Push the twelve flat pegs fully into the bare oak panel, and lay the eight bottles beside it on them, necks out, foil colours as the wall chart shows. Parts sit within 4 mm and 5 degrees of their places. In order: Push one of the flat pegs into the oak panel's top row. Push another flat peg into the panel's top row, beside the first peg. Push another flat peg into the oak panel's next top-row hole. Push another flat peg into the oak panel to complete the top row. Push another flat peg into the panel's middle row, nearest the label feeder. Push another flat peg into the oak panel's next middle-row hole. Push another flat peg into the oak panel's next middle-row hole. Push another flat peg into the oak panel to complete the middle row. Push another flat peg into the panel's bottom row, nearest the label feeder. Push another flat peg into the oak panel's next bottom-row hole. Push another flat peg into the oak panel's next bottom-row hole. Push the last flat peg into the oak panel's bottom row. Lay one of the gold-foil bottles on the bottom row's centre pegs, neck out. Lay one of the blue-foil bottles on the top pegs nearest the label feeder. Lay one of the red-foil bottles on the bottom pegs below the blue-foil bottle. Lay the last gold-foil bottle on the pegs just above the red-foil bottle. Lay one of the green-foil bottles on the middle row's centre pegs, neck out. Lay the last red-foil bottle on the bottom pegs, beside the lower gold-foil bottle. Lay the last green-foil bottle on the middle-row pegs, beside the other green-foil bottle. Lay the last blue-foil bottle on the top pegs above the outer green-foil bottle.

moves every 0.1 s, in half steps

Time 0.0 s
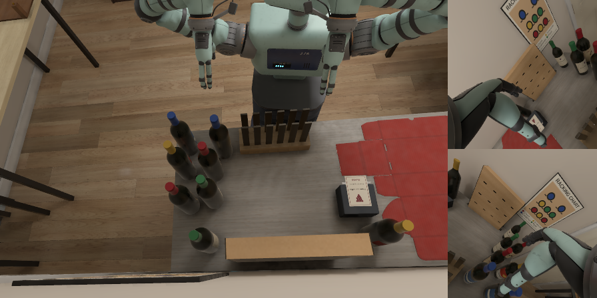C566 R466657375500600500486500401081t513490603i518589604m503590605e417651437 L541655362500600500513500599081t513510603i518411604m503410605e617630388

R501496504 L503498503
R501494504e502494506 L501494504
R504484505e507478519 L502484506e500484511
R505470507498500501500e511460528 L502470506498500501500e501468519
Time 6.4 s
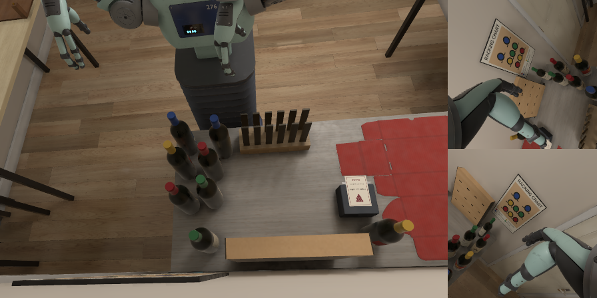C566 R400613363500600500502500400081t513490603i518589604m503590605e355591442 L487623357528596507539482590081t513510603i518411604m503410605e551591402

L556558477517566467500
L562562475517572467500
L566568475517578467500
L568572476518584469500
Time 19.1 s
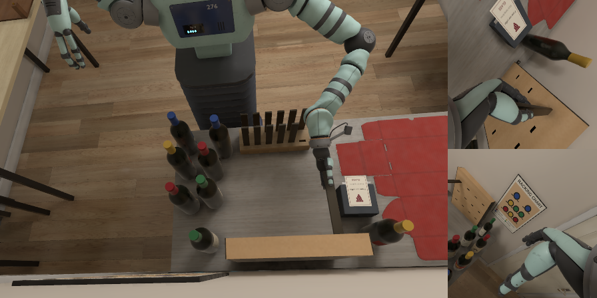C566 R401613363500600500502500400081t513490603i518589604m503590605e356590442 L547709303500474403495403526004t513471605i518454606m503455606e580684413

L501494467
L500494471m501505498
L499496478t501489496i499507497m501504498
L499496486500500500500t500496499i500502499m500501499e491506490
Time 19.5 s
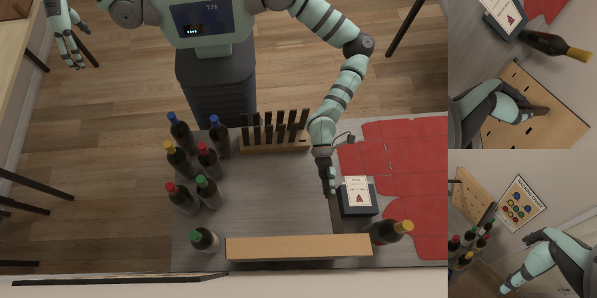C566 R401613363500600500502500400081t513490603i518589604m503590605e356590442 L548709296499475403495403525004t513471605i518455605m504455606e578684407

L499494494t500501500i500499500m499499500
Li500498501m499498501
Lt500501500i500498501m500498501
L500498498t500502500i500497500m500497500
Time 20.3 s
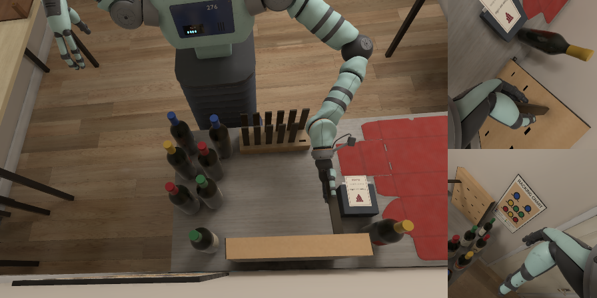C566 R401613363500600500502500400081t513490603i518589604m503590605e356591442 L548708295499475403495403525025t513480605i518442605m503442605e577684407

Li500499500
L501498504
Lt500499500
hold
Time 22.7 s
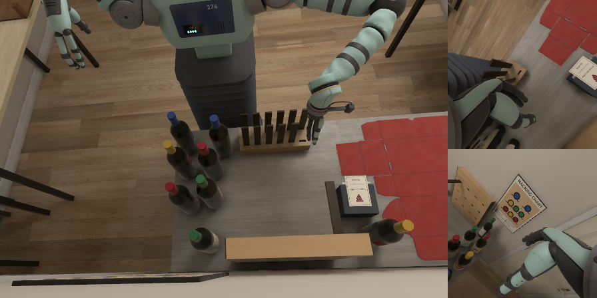C566 R401613363500600500502500400081t513490603i518589604m503590605e356591442 L541716346489569428501428431026t513480605i518441605m504441605e588652414

L485504532539498499500
L486504530538498497500
L484504530538498497500
L484504530538496497500
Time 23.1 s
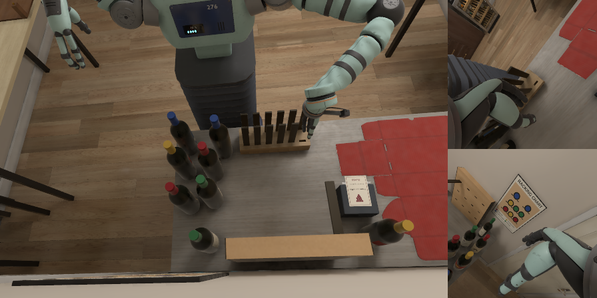C566 R401613363500600500502500400081t513490603i518589604m503590605e356591442 L538718353491587451501451413026t513480605i518441605m504441605e585652407

L484504530536496496500
L484506530536498494500
L486506530537498493500
L484506530537498493500
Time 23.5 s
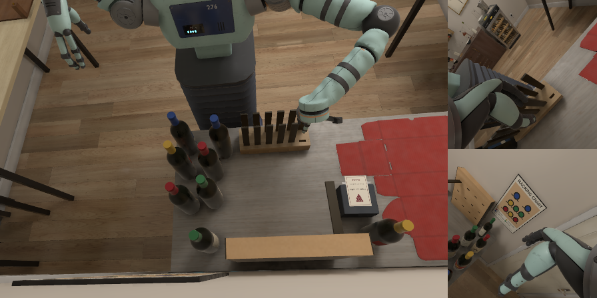C566 R401613363500600500502500400081t513490603i518589604m503590605e356591442 L535721361496597477502477403026t513480605i518441605m504441605e581653399

L484510530534500494500
L483514535528500496500
L485516534521500495500
L491510523
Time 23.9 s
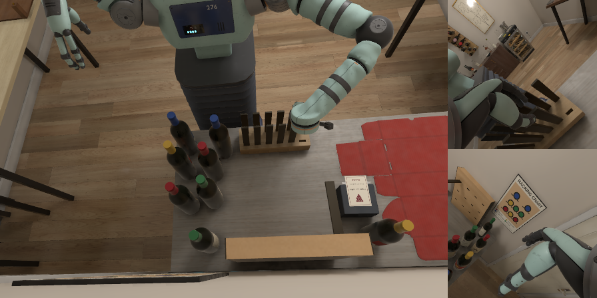C566 R400613363500600500502500400081t513490603i518589604m503590605e356591442 L532724368500600499502499400026t513480605i518441605m504441605e577656393

hold
hold
hold
hold
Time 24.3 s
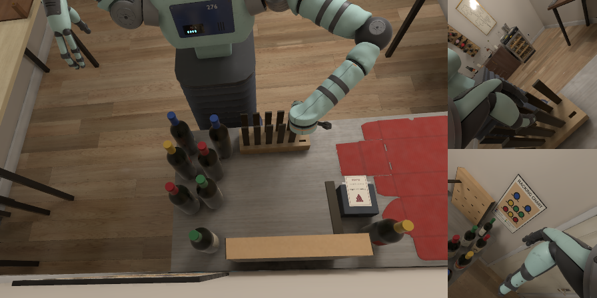C566 R401613363500600500502500400081t513490603i518589604m503590605e356591442 L532725369500600500502500400026t513480605i518441605m504441605e576656393

hold
L498498500
L498500500
hold
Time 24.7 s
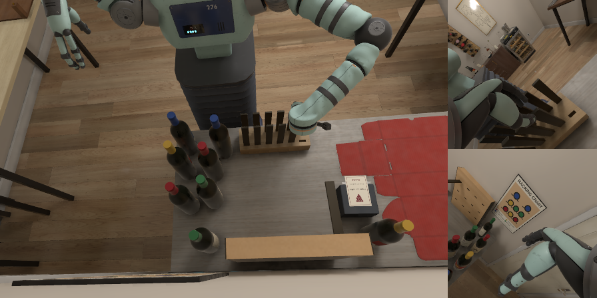C566 R400613363500600500502500400081t513490603i518589604m503590605e356591442 L531725369500600500502500400026t513480605i518441605m504441605e576656393

hold
hold
L500520502
L500544502
L500554502
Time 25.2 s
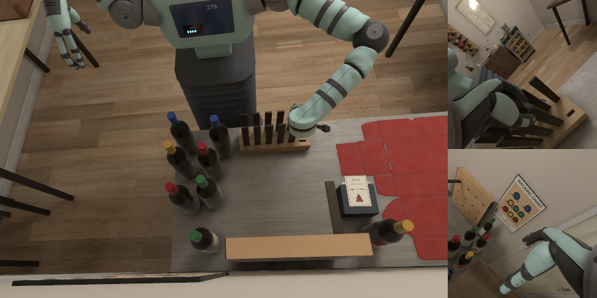C566 R400613363500600500502500400081t513490603i518589604m503590605e356591442 L532730369500600500502500400026t513480605i518441605m504441605e576660393

L500556502
L499548502500500500500
L499538502
L499520502
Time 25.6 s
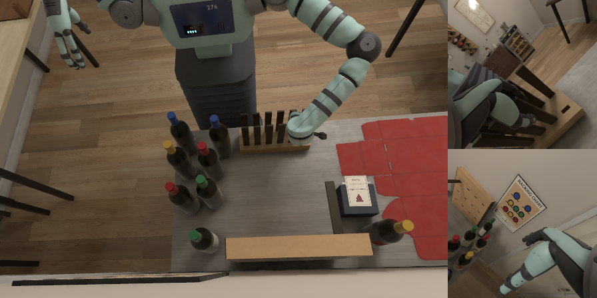C566 R401613363500600500502500400081t513490603i518589604m503590605e356591442 L531742369500600501502501400026t513480605i518441605m504441605e573667392

hold
hold
Lt500496500i500503500m500503500
L500498502t500494500i500505500m500505500
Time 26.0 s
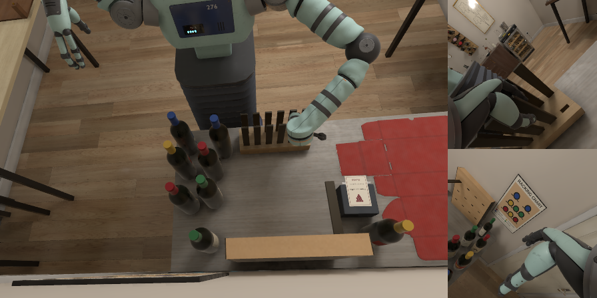C566 R400613363500600500502500400081t513490603i518589604m503590605e356591442 L531743369500600500502500400025t513479605i518442605m504442605e573668392

Lt500494500i500505500m500506500
Lt500494500i500505500m500506500
Lt500494500i500505500m500506500
Lt500494500i500505500m500506500
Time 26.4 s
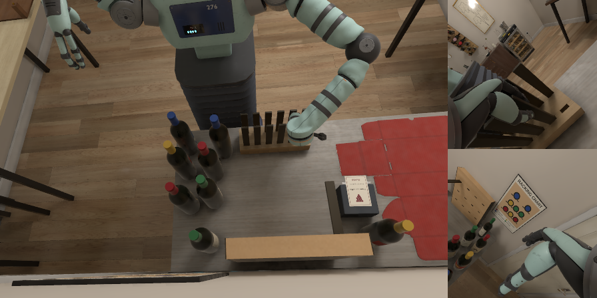C566 R400613363500600500502500400081t513490603i518589604m503590605e356591442 L532743369500600500502500400010t513472605i518448606m504449606e573668392

Lt500494500i500506500m500506500
Lt500497500i500506500
Lt500497499i500503500m500502499
Lt500492497i500503498m500502498
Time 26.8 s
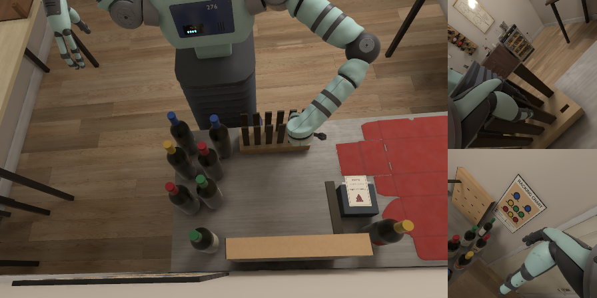C566 R400613363500600500502500400081t513490603i518589604m503590605e356591442 L532743369500600500502500400005t513470606i518453606m504453606e573668392

L500494502i500502498
L500474502t500493498
L500452500
L501436494496500499500
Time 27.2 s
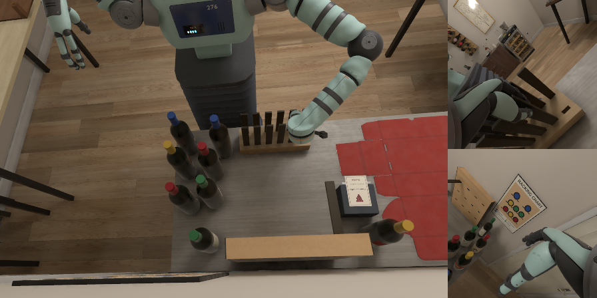C566 R401613363500600500502500400081t513490603i518589604m503590605e356591442 L532737368500600500502500400005t513469605i518452605m503452606e574664392

L503432487492500500500
L505448476482500500500
L507466470471500499500
L507478470467500499500
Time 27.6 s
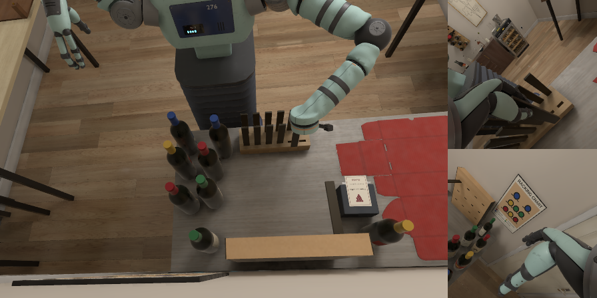C566 R400613363500600500502500400081t513490603i518589604m503590605e356591442 L533727363501599485502485401005t513469605i518452605m503452606e577657395

L506482472465500500500
L504484474465500498500
L502486475465500498500
L502486473465500500500
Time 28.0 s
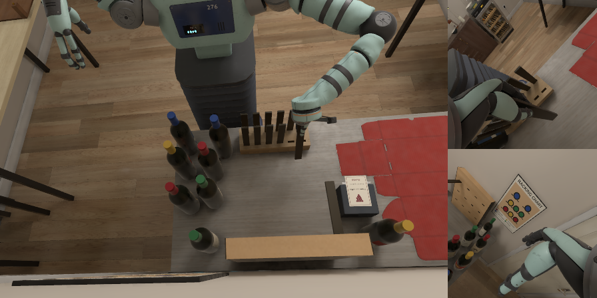C566 R401613363500600500502500400081t513490603i518589604m503590605e356591442 L534724355501592460501460408005t513469605i518452605m503452606e581656399

L501486471465500500500
L500486473465502500500
L500488473465502500500
L498488472465500498500
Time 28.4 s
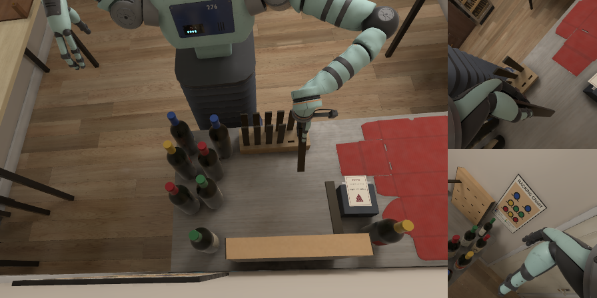C566 R401613363500600500502500400081t513490603i518589604m503590605e356591442 L534721348501578437501437422005t513469605i518452605m503452605e583657404

L496488472465500498500
L494488475465500500500
L494488475463502500500
L494490473463502498500
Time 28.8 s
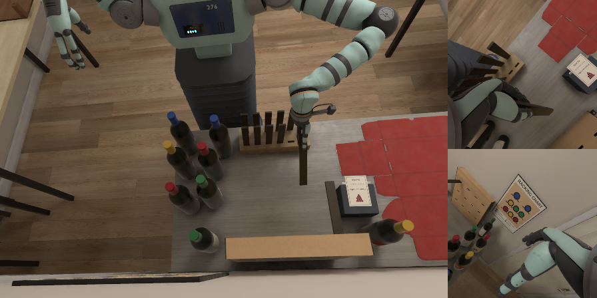C566 R401613363500600500502500400081t513490603i518589604m503590605e356591442 L533718340501558419500419442005t513469605i518452605m503452605e584659406

L492490473465500498500
L490488474465500500500
L490490474465500500500
L490490474463500500500
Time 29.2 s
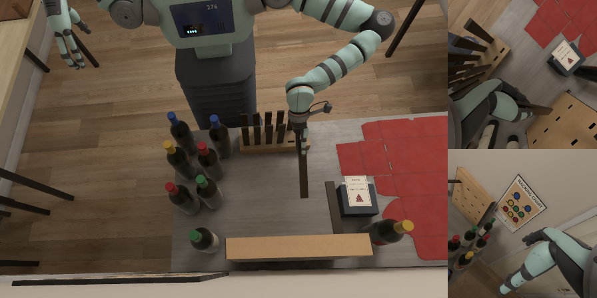C566 R401613363500600500502500400081t513490603i518589604m503590605e356591442 L532716333502535406499406465005t513469605i518452605m503452605e584664408

L487490472463500498500
L487488472465500498500
L490488474465502500500
L490490474463500498500
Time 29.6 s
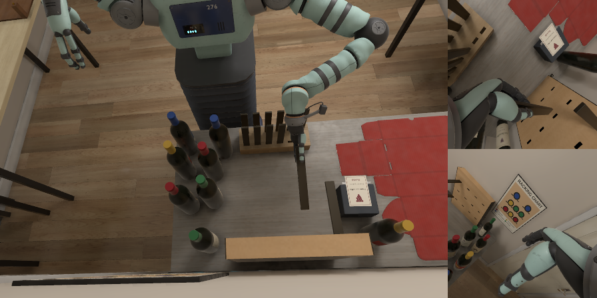C566 R401613363500600500502500400081t513490603i518589604m503590605e356591442 L529713326501509400498400491005t513469605i518452605m503452605e583671408

L490490474463500498500
L489488472465500500500
L491488469467500499500
L492488465473500500500
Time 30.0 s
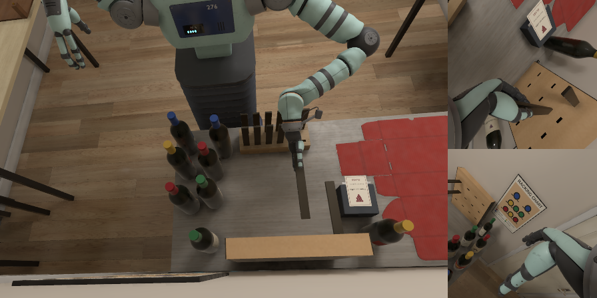C566 R401613363500600500502500400081t513490603i518589604m503590605e356591442 L527710319501482402498402518005t513469605i518452605m503452605e580680408

L491490463481500498500
L495492468
L499496476
L500496484
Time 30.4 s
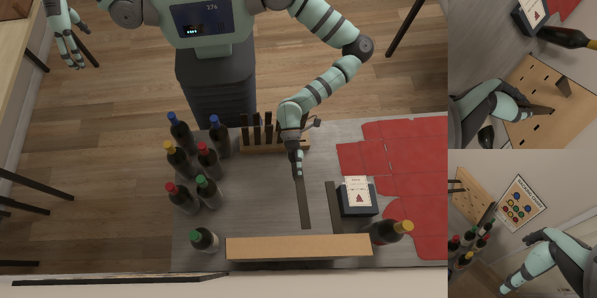C566 R400613363500600500502500400081t513490603i518589604m503590605e356591442 L526709311501474403497403526005t513469605i518452605m503452605e577683405

L500496490
hold
L500498500498500500500
hold
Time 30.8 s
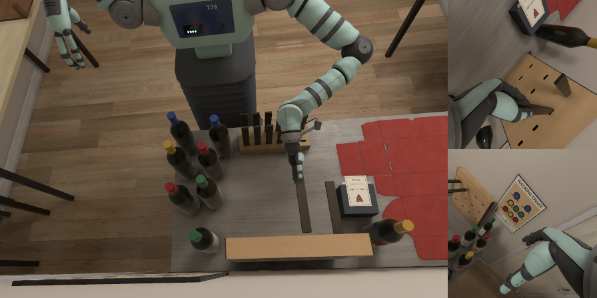C566 R401613363500600500502500400081t513490603i518589604m503590605e356591442 L526709309501474403497403526005t513469605i518452605m503452605e576683404

L499496502
L498496500
L498494492
L498492482
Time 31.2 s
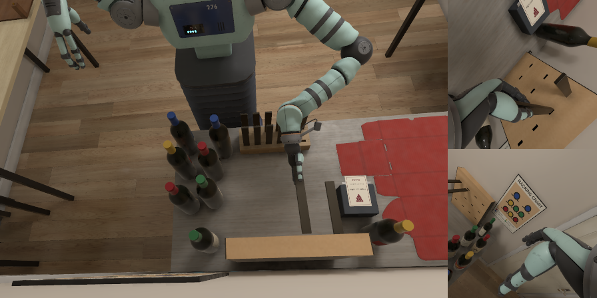C566 R401613363500600500502500400081t513490603i518589604m503590605e356591442 L526709308501474403497404526005t513469605i518452605m503452605e575683403

L499492480
L499496486
L499496494
hold
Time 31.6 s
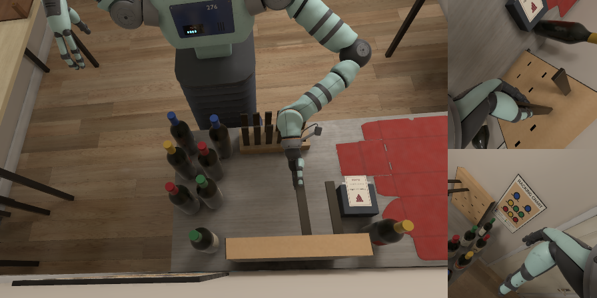C566 R400613363500600500502500400081t513490603i518589604m503590605e356591442 L526708305501474403497404526005t513469605i518452605m503452605e574683401

L500496502
hold
L500496500t501491497i499505499
L502494491502502500500t502487495i499507498m500504499
L504492481504504499500t502484494i499510497m500505499
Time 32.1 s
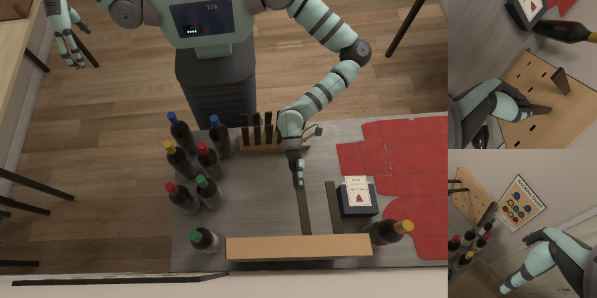C566 R401613363500600500502500400081t513490603i518589604m503590605e356591442 L526708304500475403497403525004t513469605i518452606m503452606e574682400

L504494472t502484494i499510496m500505498
L501494467
L500496471
L499494478t501488496i500507498m500504499
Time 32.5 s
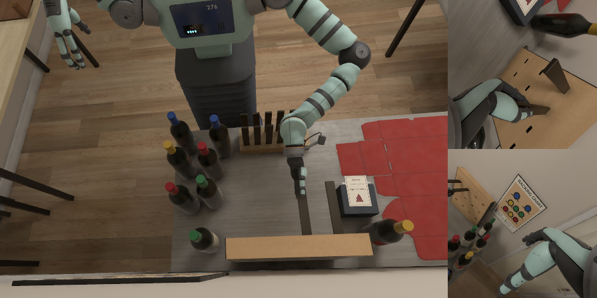C566 R401613363500600500502500400081t513490603i518589604m503590605e356591442 L527708297499476403497403524004t513468605i517452605m503452605e572680396

L499496486t500496499i500502500m500501500
L501496494t500501500i500499500m500499500
Lt500501500m500498500
Lt500501500i500498500m500498500
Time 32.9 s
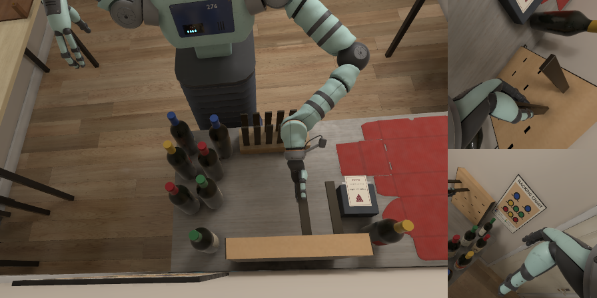C566 R400613363500600500502500400081t513490603i518589604m503590605e356591442 L527708295499475403497403525007t513471605i517451606m503451606e571680395

L500498498t500502500i500498500m500497500
Lt500506500i500494500m500494500
L499496504t500509499i500489499m500491499
L499496533i500493500m500493500
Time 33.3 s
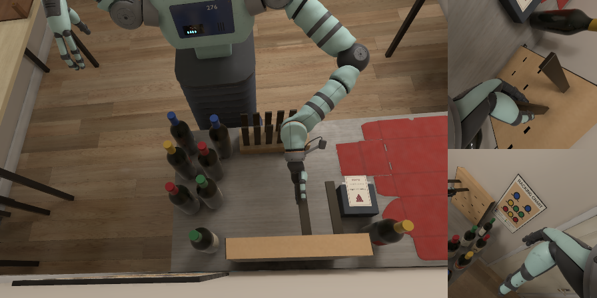C566 R400613363500600500502500400081t513490603i518589604m503590605e356591442 L527708294499476403497403524018t513476605i517445605m503445605e571680395

L499496566
L499496584506500499500
L499498595512502499500
L499500582523502501500
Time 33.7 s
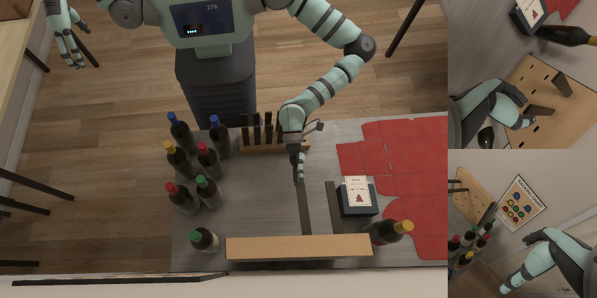C566 R400613363500600500502500400081t513490603i518589604m503590605e355591442 L526708311498481402497402520026t513480604i517441606m503441606e578679404

L497500560531502501500
L498502546535504502500
L499502541537504502500
L499502541537502502500
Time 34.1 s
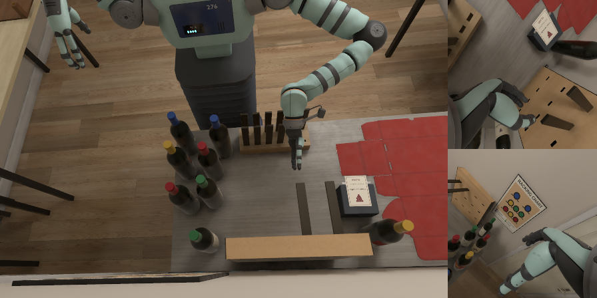C566 R400613363500600500502500400081t513490603i518589604m503590605e356591442 L526710323496506400498400494026t513480604i517441606m503441606e582670406

L499502541537502502500
L497504540537502502500
L496504538537500502500
L496502538537500502500
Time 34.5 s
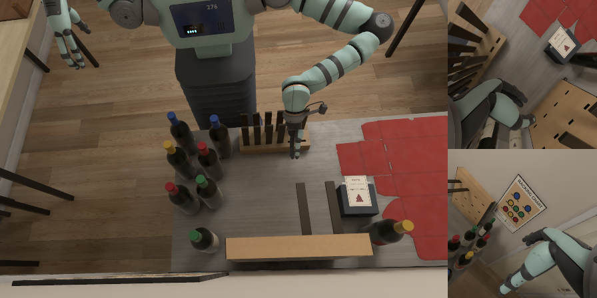C566 R401613363500600500502500400081t513490603i518589604m503590605e356591442 L526712331495533406500406467026t513480604i517441606m503441606e583662405

L496502538537500502500
L496504536539500501500
L496504534539500501500
L494502536537500502500
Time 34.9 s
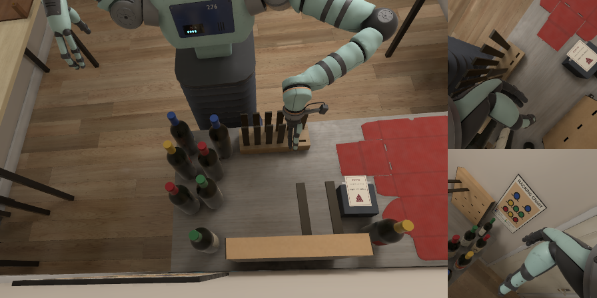C566 R400613363500600500502500400081t513490603i518589604m503590605e356591442 L525715339495558419501419442026t513480604i517441606m503441606e582657402

L494502536537500500500
L494504534539498499500
L491504533539498499500
L493504532537498500500
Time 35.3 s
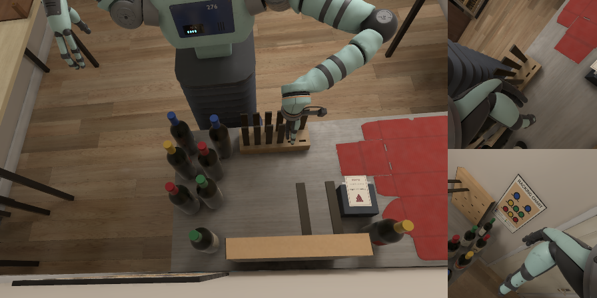C566 R401613363500600500502500400081t513490603i518589604m503590605e356591442 L524717348496578438501438422026t513480604i517441606m503441606e580654398

L493506532537498500500
L491506533537498500500
L493504532536500498500
L493506532536500498500
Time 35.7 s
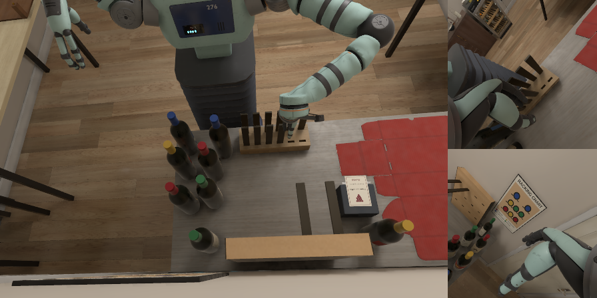C566 R400613363500600500502500400081t513490603i518589604m503590605e356591442 L523719355497592462502462407026t513480604i517441606m503441606e577654393

L493508532536498498500
L493508530536498498500
L491510533536500496500
L492516535530500497500
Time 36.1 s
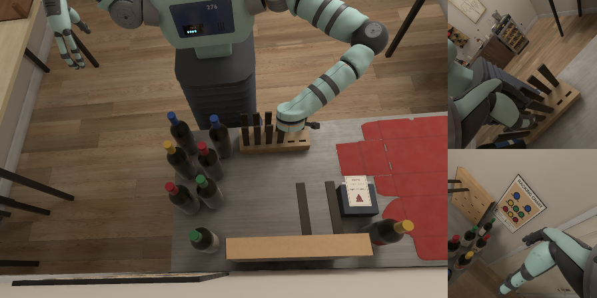C566 R400613363500600500502500400081t513490603i518589604m503590605e356591442 L521722363499599489502489401026t513480604i517441606m503441606e572655388

L492520537522500497500
L496514528512500499500
hold
hold
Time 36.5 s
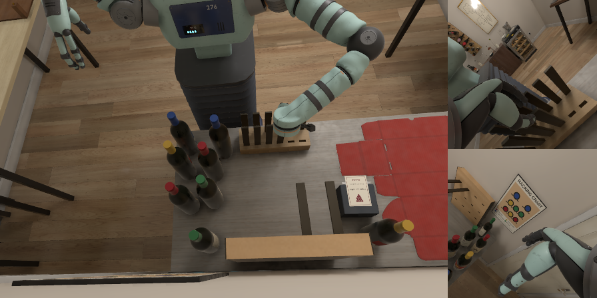C566 R400613363500600500502500400081t513490603i518589604m503590605e356591442 L520725368500600500502500400026t513480604i517441606m503441606e571657387

hold
L499520502
L499544502
L500556502
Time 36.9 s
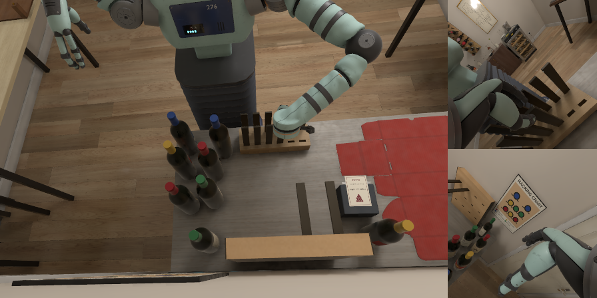C566 R400613363500600500502500400081t513490603i518589604m503590605e356591442 L520730368500600500502500400026t513480604i517441606m503441606e570660386

L500556502
L499550502
L499538502
L500520502
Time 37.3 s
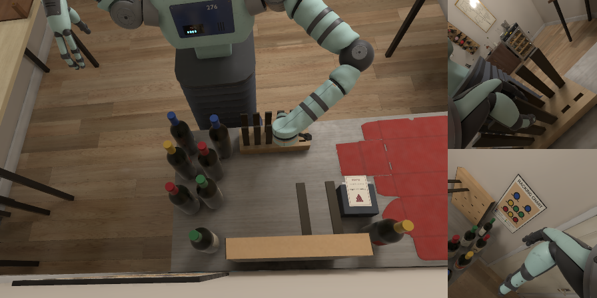C566 R400613363500600500502500400081t513490603i518589604m503590605e356591442 L520742368500600500502500400026t513480604i517441606m503441606e568668386

hold
hold
Lt500498501i500504500m500504500
Lt500496501i500506500m500506500
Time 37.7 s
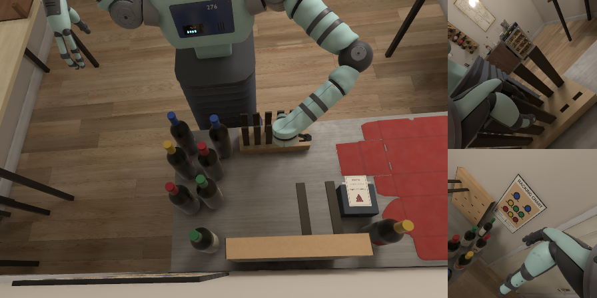C566 R400613363500600500502500400081t513490603i518589604m503590605e356591442 L520743368500600500502500400024t513479605i517443606m503443606e568669387

Lt500495500i500506500m500506500
Lt500494500i500506500m500506500
Lt500494500i500506500m500506500
Lt500495500i500506500m500506500
